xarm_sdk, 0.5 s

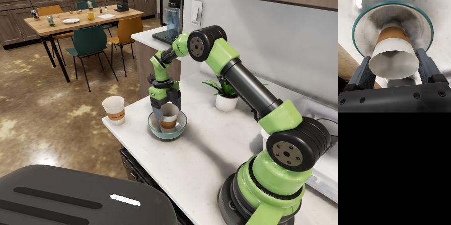R 371 -22 106, -20 0 -98, 0 -100 0, 73. Camera -6 311 531, 56 -51 -65, -67 -74 0
arm.set_servo_cartesian([371.4, -22.1, 105.6, -179.8, 11.7, 0.1])
arm.set_gripper_position(663)

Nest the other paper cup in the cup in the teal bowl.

arm.set_servo_cartesian([371.6, -22.2, 113.2, -179.8, 11.6, 0.1])
arm.set_gripper_position(850)
